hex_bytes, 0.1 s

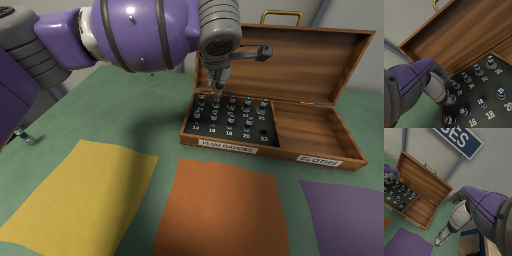R 391 -15 150, 0 100 0, 15 0 99, 96, tips 15 -12 123, 21 106 124, 4 106 125, -13 107 122. L 75 269 377, 1 100 2, -19 2 -98, 43, tips 15 -18 124, 21 -75 126, 4 -76 125, -13 -76 122. Base. Head 9 49. Camera 387, 0 75 66, 100 0 0

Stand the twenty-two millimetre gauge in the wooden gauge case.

8008008008008008000008008008008008008008008008008008008007138387FD7FA7FC7D98D6800800800800800800800800800800800800800800800800800
